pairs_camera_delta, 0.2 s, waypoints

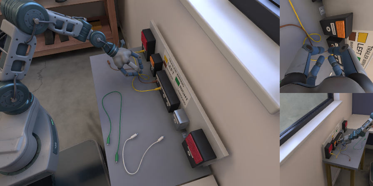R -8 -122 859, 70 46 54, 40 38 -84, 22, tips 0 -21 157, 20 0 156, 0 20 156, -21 0 157. Base. Camera 1556, 0 -54 -84

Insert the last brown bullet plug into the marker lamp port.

position x=-54 y=-32 z=+23 rotation rx=+3.2 ry=-1.6 rz=+20.1 grip=+2 thumb thumb_x=+0 thumb_y=+0 thumb_z=+0 index index_x=+2 index_y=+0 index_z=+1 middle middle_x=+0 middle_y=+1 middle_z=+1 ring ring_x=-1 ring_y=+0 ring_z=+0 | base forward=+0 left=+0 turn_left=+0.0
